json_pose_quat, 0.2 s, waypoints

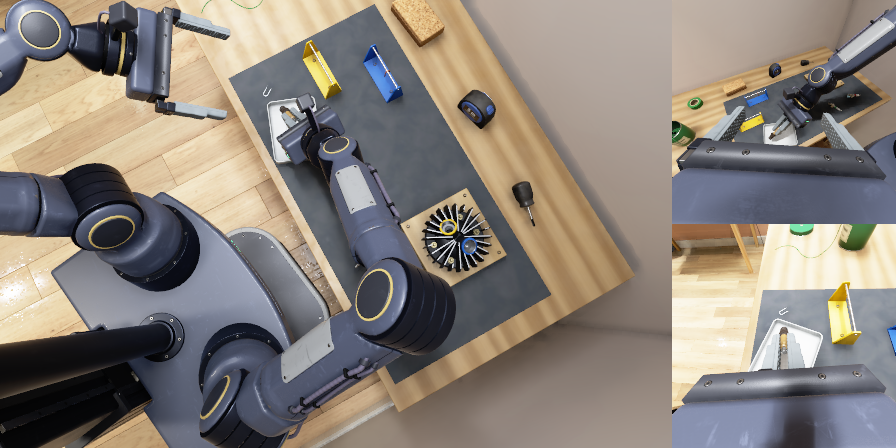R 419 189 73, 2 75 -66, 100 -4 -1, 9. L 336 217 319, 68 -49 -54, -63 -77 -9, 110. Base. Camera 274 -144 990, 9 12 -99, 79 -61 0
{"right": {"position": [0.419, 0.189, 0.073], "rotation": [0.289, -0.657, -0.630, -0.295], "gripper": 0.009}, "left": {"position": [0.336, 0.217, 0.319], "rotation": [0.125, 0.821, -0.314, 0.461], "gripper": 0.110}, "base": [0.000, 0.000, 0.000]}

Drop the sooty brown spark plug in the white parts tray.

{"right": {"position": [0.419, 0.188, 0.061], "gripper": 0.000}, "left": {"rotation": [0.124, 0.820, -0.314, 0.461]}}
